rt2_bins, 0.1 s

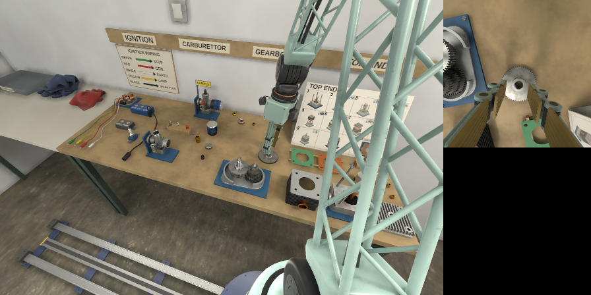R 566 -192 79, -1 2 -100, 59 -81 -2, 47. Base. Camera 58 186 669, 67 -20 -71, -29 -96 0

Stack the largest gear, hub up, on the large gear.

0 128 127 124 128 128 128 187 128 128 128
